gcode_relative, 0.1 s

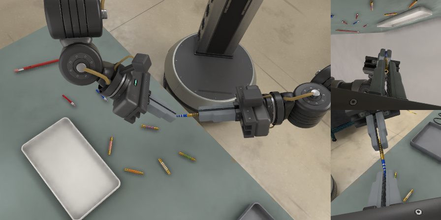R 647 -323 129, 19 83 -52, 95 -2 32, 3. L 644 -250 141, 7 -97 -25, 93 -3 37, 5. Camera 875 -381 636, -42 9 -90, -4 99 11

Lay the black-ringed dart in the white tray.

T1 G91 G1 X0.1 Y0.1 Z0.5 A-0.2 B2.2 C0.7 S0.3
T2 G91 G1 X0.0 Y0.0 Z0.0 A1.1 B-11.6 C-3.2 S0.2
